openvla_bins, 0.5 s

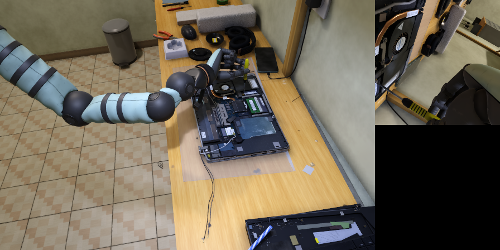R 171 -170 811, 99 -2 15, -12 -70 71, 4, tips 15 36 124, 21 55 125, 5 54 125, -12 43 56, -28 40 51. Base. Camera 610, -8 -68 -73

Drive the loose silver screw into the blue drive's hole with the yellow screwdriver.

128 129 127 124 96 95 0 128 128 128 128 128 128 128 128 128 128 128 128 128 128 128 128 128 128
